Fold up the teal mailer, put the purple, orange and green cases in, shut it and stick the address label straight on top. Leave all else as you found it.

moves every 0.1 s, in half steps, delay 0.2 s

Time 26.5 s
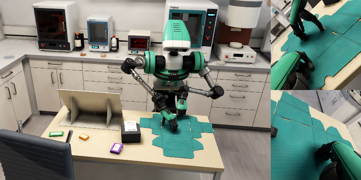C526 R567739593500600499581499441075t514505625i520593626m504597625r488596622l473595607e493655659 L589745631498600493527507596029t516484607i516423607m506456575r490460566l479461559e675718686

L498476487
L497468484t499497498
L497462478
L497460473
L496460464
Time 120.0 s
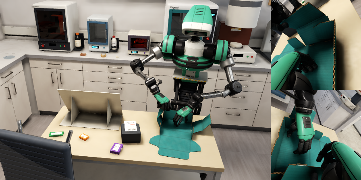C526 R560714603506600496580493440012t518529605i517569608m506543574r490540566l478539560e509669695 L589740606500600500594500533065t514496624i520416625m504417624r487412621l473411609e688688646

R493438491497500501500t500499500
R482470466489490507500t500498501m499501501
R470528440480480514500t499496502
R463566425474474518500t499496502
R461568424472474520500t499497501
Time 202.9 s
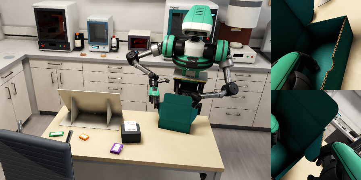C526 R546711616500596471502471404028t515525624i523569625m506568625r490540566l478540559e500662724 L588740603501600500585499552043t515482624i524424625m506424625r490460566l479461560e684693650

R553504483483498500500 Li501493501
R544506478489500500500
R526504482i501501500
R507502492498500499500i500502500
R494488511 Lt499497501
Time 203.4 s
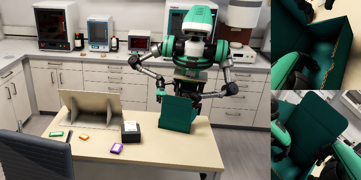C526 R559712614501591459502459409027t515525624i524566625m506568625r490540566l478540559e505672723 L588740602501600500585499552043t515482624i524423625m506424625r490460566l479461560e684693650

R487474529m501501500 L502530501
R486466538e472444526 L504518501i500494502m500497502
R487468536 L502500501
R491480520 L501468498
L498432493t500502499
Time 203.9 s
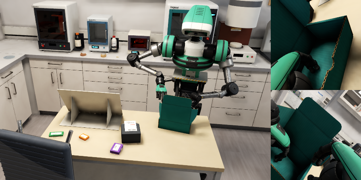C526 R557706621501591459502459409028t515525624i524568625m507569625r490540566l478540559e500663728 L588740603502600501585498552042t515480625i524422626m506422626r490460566l479461560e684693649

L497408490i500504499m500502499
L496412492500500500500i500506499
L497444497i500505499m500502499
L498478499m500501499
hold
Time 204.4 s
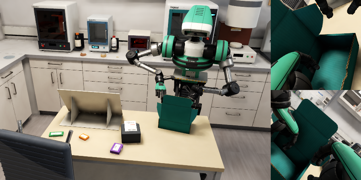C526 R556705622501591459502459409028t515525624i524568625m507569625r490540566l478540559e499661728 L587722601502600501585498552043t514482624i524423626m506423626r490460566l479461560e684689645

hold
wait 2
R499500502
R499498502
hold
hold
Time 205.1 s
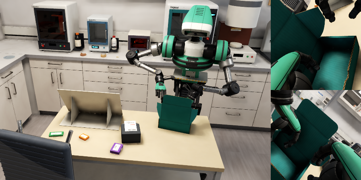C526 R556705622501591459502459409028t515525624i524568625m507569625r490540566l478540559e499660729 L587721601502600501585498552042t514482624i524424626m506424625r490460566l479461560e683689644

R500500500
hold
Lt501501500i500499500
Lt500508501i499492501m500495501r500501505l500500501
Lt500518502i498484501m499485502r499499524l501502514
Lt500525500i498476499m498477501r496474550l499490538
Lt501522497i498479497m498477499r497442548l493458546
Lm498484498r499442528l491438527
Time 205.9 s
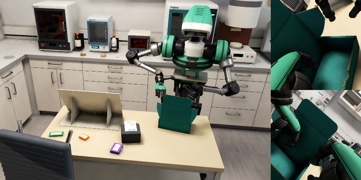C526 R556705622501591459502459409028t515525624i524568625m507569625r490540566l478540559e499660729 L587722601502600501585498552076t515499626i522407627m506409627r489458595l480463578e683689644

Lr501459505l495450504
Lt500502500r501483498l499474493
Lr500492498l501490495
Ll500494497
Ll500497499
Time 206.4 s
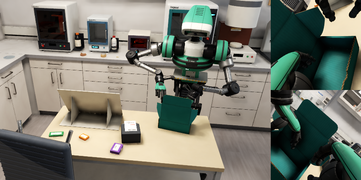C526 R556705622501591459502459409028t515525624i524568625m507569625r490540566l478540559e499660729 L587722601502600501585498552096t515513623i521394624m504393625r488394622l472398603e683689644

hold
hold
hold
hold
R495490483
R491482467
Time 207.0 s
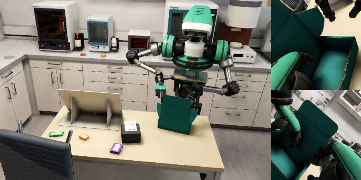C526 R556705622501591459502459409028t515525624i524568625m507569625r490540566l478540559e499660729 L587722601502600501585498552096t515512623i521394624m504393625r488393621l472397603e683689644

R491484471
hold
hold
hold
hold
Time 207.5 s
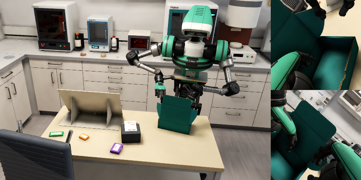C526 R555702617501591459502459409028t515525624i524568625m507569625r490540566l478540559e500662726 L587722601502600501585497552096t515512623i521394624m504393625r488393621l472397603e683689644

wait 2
Ri500501501
Rt500497501i500505502m499501500
Rt500486502i500516503m499510502r500497509l501498505
Rt500473501i499524501m499521502r498510538l501498523
Rt500471499i498530497m498526501r497543554l498520544
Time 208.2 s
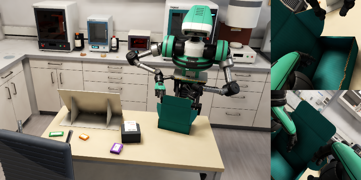C526 R555702617501591459502459409038t515521625i524575627m506572626r490539569l479539560e500662726 L587722601502600501585498552096t515512623i521394624m504393625r488393621l472397603e683689644

Rt500476496i498521496m498525498r497561542l491556540
Rt500487497m499517498r499553516l492560519
Rr500528500l496539499
Rr500512498l500516494
Rl501506497
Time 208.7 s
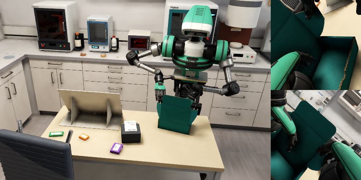C526 R555702617501591459502459409096t515488623i522605624m504605626r487602623l472596606e500662726 L587722601502600501585498552096t515512623i521394624m504393625r488393621l472397603e683689644

Rl500504498
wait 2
Rl500501499
hold
Rl500501500
R499492496l500499501 L504492508
R497478490 L508478524
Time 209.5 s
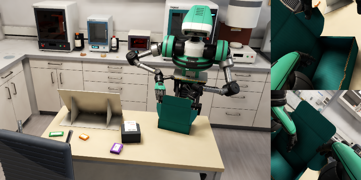C526 R555702617501591459502459409096t515487623i522605624m504606626r487606622l472604602e500662726 L587722601502600501585498552096t515512623i521394624m504393625r488393621l472397603e683689644

R495462483l500501500 L515468548
R494448481 L521466571
R495452483 L525468590
R499472491 L526470601
L519478583
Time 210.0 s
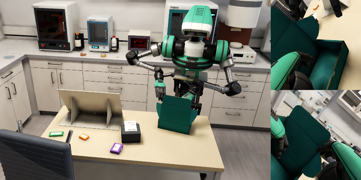C526 R554693614501591459502459409096t515487623i522605624m504606626r487607622l472603603e499660723 L591714614502600501585498553096t515512623i521394624m504393625r488393621l472397603e689690648

L510490544
hold
hold
hold
hold
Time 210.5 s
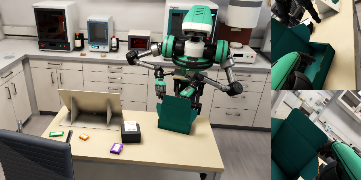C526 R554692613501591459502459409096t515487623i522605624m504606626r487607622l472603603e499660722 L594712625502600501585498552096t515512623i521394624m504393625r488393621l472397603e692691650

hold
hold
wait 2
R500500500
hold
L499498502
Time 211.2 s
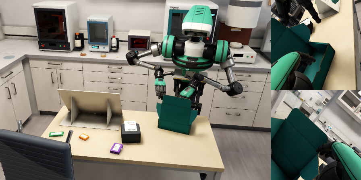C526 R554692613501591459502459409096t515487623i522605624m504606626r487607622l472603603e499660722 L594712625502600501585498552096t515512623i521394624m504393625r488393621l472397603e692691650

B501496495
B502489484
B504479470
B506469457
B507460445
B508453435
B508448427
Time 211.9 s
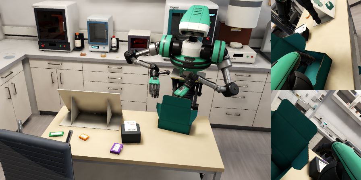C526 R535692621497591459494459409096t515487623i522605624m504606626r487607622l472603603e489660738 L576711629502600501590498544096t515512623i521394624m504393625r488393621l472397603e672691644

B509444423
B509443421
B509443421
B508446424
B508450430
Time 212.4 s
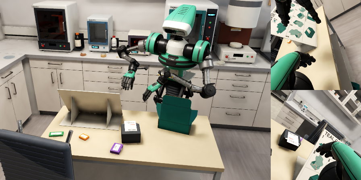C526 R486692652487591461470459414096t515487623i522605624m504606626r487607622l472603603e473660778 L528712649503600501598497519096t515512623i521394624m504393625r488393621l472397603e624691638

B507457439
B506464450
B505473463
B504483476
B502493489
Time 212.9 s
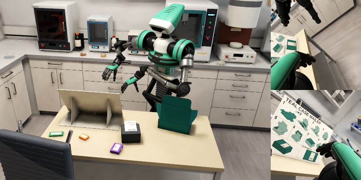C526 R453692688479591465452459423096t515487623i521605624m504606626r487607622l472603603e468660810 L493712676503600500600497497096t515512623i521394624m504393625r488393621l472397603e588691642

B504498493
B509498488
B516496478
B522494469
B528492460
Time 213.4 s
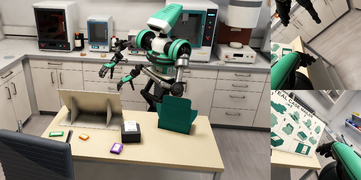C526 R448692694476591466448459425096t515487623i521605624m504606626r487607622l472603603e468660815 L487711680502600500600498492096t515512623i521394624m504393625r488393621l472397603e578691641

B533491452
B537490446
L501500498 B540488442
B542487438
B544487436
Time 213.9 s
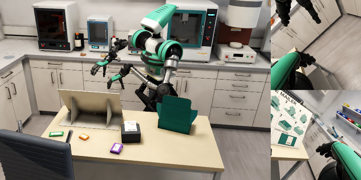C526 R426692707471591471436459435096t515487623i521605624m504606626r487607622l472603603e466660824 L463711687502600499597498476096t515512623i521394624m504393625r488393621l472397603e545691633

B545487435
B544486436
B542487439
B539488443
B536489448
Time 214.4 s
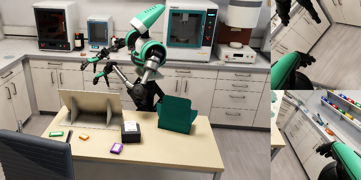C526 R401692731466591478423459451096t515487623i521605624m504606626r487607622l472603603e467660835 L432712702502600499589497454096t515512623i521394624m504393625r488393621l472397603e501691632

B531491454
B526493462
B520494470
B514496479
B508498489
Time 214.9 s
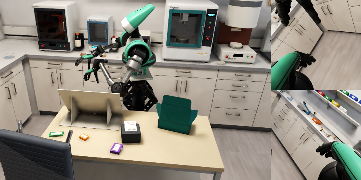C526 R387693752463591484416459464096t515487623i521605624m504606626r487607622l472603603e469660843 L413712719502600498580497440096t515512623i521394624m504393625r488393621l472397603e471691637

hold
hold
hold
hold
hold
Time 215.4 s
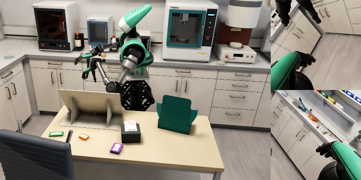C526 R385692755462591485415459467096t515487623i521605624m504606626r487607622l472603603e469660844 L410711722502600498578497438096t515512623i521394624m504393625r488393621l472397603e468691638

hold
hold
hold
hold
hold
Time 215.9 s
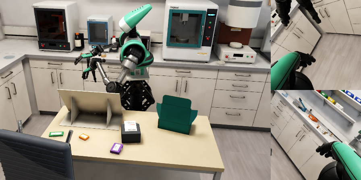C526 R385692755462591485415459467096t515487623i521605624m504606626r487607622l472603603e469660844 L410712722502600498578498438096t515512623i521394624m504393625r488393621l472397603e468691638

hold
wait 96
L467472473t500496501i500504501m500505500r500505500l500502501
L433444444503498499500
L416430427i500503501
L420432422503498499500
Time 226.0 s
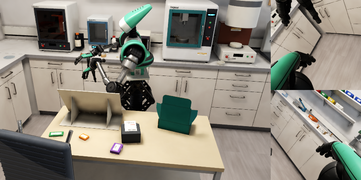C526 R386692755462591485415459467096t515487623i521605624m504606626r487607622l472603603e469660844 L406708718502600498579498438096t516510624i521397625m504396625r488396621l473399604e465689636

L427432419503498499500l499498499
L433432414503498499500
L437436409503498499500
L441438404503498499500
L449440399
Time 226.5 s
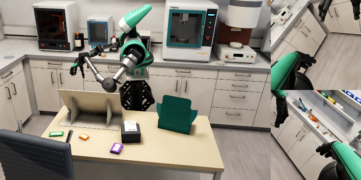C526 R385692755462591485415459467096t515487623i521605624m504606626r487607622l472603603e469660844 L387691698504600501579498439094t515508624i521398625m504398625r488398621l472400605e458679630

L455442395503498499500
L463446389
L471448385501498498500
L480452384501498498500
L487456383501498498500
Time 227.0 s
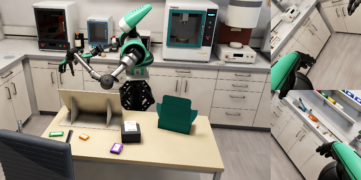C526 R385692755462591485415459467096t515487623i521605624m504606626r487607622l472603603e469660844 L375677671505600503580498440094t515508624i521398625m504398625r488398621l472400605e456669623

L495462379501496498500
L502464377501496498500
L510470376
L517474376501498498500
L525480377501496498500
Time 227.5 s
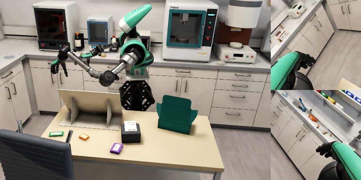C526 R385692755462591485415459467096t515487623i521605624m504606626r487607622l472603603e469660844 L373666640506600505582497442094t515508624i521398625m504398625r488398621l472400605e459660616

L531482377501496498500
L539488380499496497500
L544492382499496497500
L550498384499494497500
L556502386499494497500
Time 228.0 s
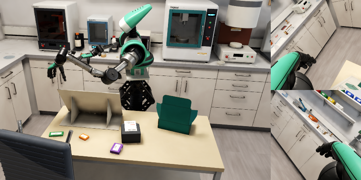C526 R385692755462591485415459467096t515487623i521605624m504606626r487607622l472603603e469660844 L380662609508600506583497445094t515508624i521398625m504398625r488398621l472400605e465653609

L561506388498494499500
L566508392498494499500
L571514396498492499500
L576518400499492497500
L581524406498492499500
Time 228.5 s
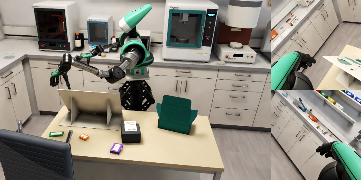C526 R385692755462591485415459467096t515487623i521605624m504606626r487607622l472603603e469660844 L395663580508599506586496449094t515508624i521398625m504398625r488398621l472400605e474648603

L584526409498490499500
L588532415498488499500
L590536420498488499500
L595542426496488501500
L595542432496488501500
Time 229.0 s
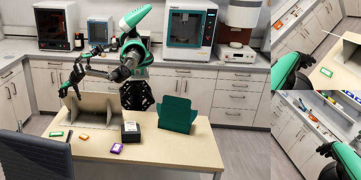C526 R385692755462591485415459467096t515487623i521605624m504606626r487607622l472603603e469660844 L417670556508599506590495457094t515508624i521398625m504398625r488398621l472400605e486646599

L587538448496488501500
L574536461497488501500
L572538466497488501500
L577546468498488499500
L587552470498486499500
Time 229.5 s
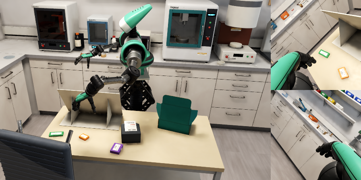C526 R386692755462591485415459467096t515487623i521605624m504606626r487607622l472603603e469660844 L439680541506600504594496467094t515508624i521398625m504398625r488398621l472400605e500648597

L596560475497482501500
L605566480497480503500
L608572490497478503500
L606576500497476503500
L593570508496478501500
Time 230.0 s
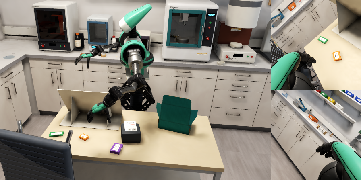C526 R385692755462591485415459467096t515487623i521605624m504606626r487607622l472603603e469660844 L462694534502600503598498482094t515508624i521398625m504398625r488398621l472400605e512664603

L577560511496482501500
L547538511498488499500e532530529
L519518507
L502502501500500500500
L497502501
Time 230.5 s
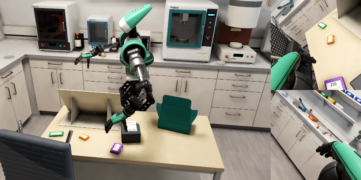C526 R386692755462591485415459467096t515487623i521605624m504606626r487607622l472603603e469660844 L481708536500600500600500498094t515508624i521398625m504398625r488398621l472400605e522675611

Lt500498500i500502500m500502500r500502500l500502501
L497526501500504500500t500494500i500506500m500505500r500505500l500503502
L497558501500508500500m500506500r500505500
L497582503500510500500t500494501i500502500m500502500r500504500
L497586503500510500500t499499500i500501500m500502500
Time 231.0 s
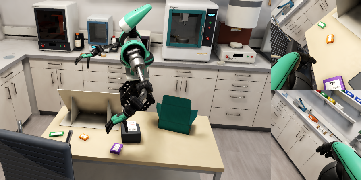C526 R385692755462591485415459467096t515487623i521605624m504606626r487607622l472603603e469660844 L481712536500600500600500496086t516504624i521403625m504402625r488402621l472403606e521675611

L496586505500512500500
L496582505500512500500
L497566503500508500500
L499544502
L500528500
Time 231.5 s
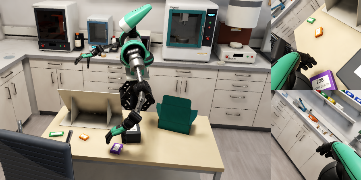C526 R385692755462591485415459467096t515487623i521605624m504606626r487607622l472603603e469660844 L480734537500600501599500486082t515502624i521405625m504405625r488404621l472404606e516676610

L500524500498500499500
L500518500
L500508500
hold
hold
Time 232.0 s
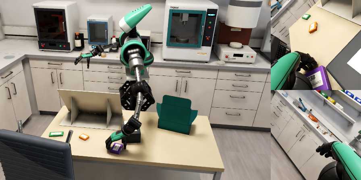C526 R385692755462591485415459467096t515487623i521605624m504606626r487607622l472603603e469660844 L480740537500600500599500485082t515502624i521405625m504405625r488404621l472404606e514676610

hold
hold
L498500499
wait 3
Lt500496500i500504500m500504500r500504500
Lt500490500i500510500m500510500r500510500l500505502
Lt500488500i500512500m500512500r500513500l500507503
Lt500488500i500512500m500512500r500512500l500508502
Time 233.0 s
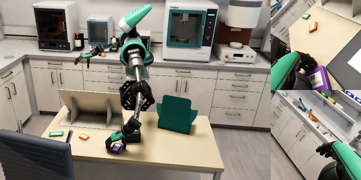C526 R385692755462591485415459467096t515487623i521605624m504606626r487607622l472603603e469660844 L480740537500600500599500485077t515499624i521407625m504407625r488407621l472404606e514676610

Lt500499500i500501500m500500501r500505500l500509501
Lt501493500i500503500m500501500l500508500
Lt501485499i500506500m500502500r500502500
Lt501480498i500509499m500504499
Lr500503500
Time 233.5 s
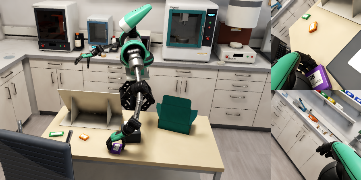C526 R385692755462591485415459467096t515487623i521605624m504606626r487607622l472603603e469660844 L480740537500600500599500485056t515489624i521418625m504417625r488418621l472418609e514676610

Lt500480497i500512499m500507499l500504500
L500498500i500512499
L500488500t500480497
L500468500r500504500
L500438500
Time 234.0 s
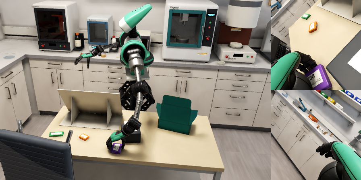C526 R385692755462591485415459467096t515487623i521605624m504606626r487607622l472603603e469660844 L480740537500600500599500485053t516487625i521419625m504419625r488418622l472422609e514676610

L500424500
L499448502
hold
L500500500
hold
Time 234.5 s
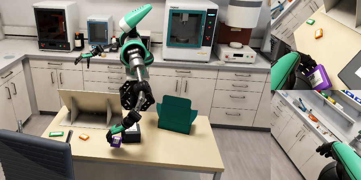C526 R385692755462591485415459467096t515487623i521605624m504606626r487607622l472603603e469660844 L480727537500600500599500485053t516487625i521420625m504419625r487419622l472422609e518676611

R498492506 L494486498500498500500
R493466521504498495500 L479444493499490502500
R488444534509496493500 L465404492499482502500
R489438536509496493500 L453388500498482499500
R492446535506496494500 L448390515498486495500t499479496
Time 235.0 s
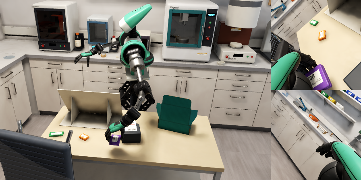C526 R384686759465593487415462464096t515487623i521605624m504606626r487607622l472603603e469656846 L476717536499600499600501492053t516487625i521420625m504419625r487419622l472422609e518676610

R490448533506496494500 L445394529496488494500
R490446533506496494500 L442398539494490494500
R491446531506496494500 L440402549494490492500
R490448533508496494500 L436406554496492492500e496484488
R489448530508496494500 L436412560496494494500
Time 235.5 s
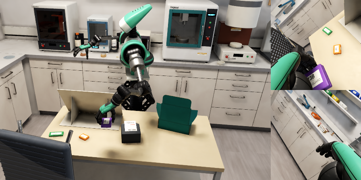C526 R382673768470595492414469459096t515487623i521605624m504606626r487607622l472603603e470647848 L462691543506600495600495503053t516487624i521420625m504419625r487419622l472422609e517675610

R489448532507498492500 L435418564498494495500
R491448531507498492500 L434422570498494495500
R492454527506496494500 L433428574498494495500
R496474516 L431434579499494497500
R497490508 L432440584500496500500
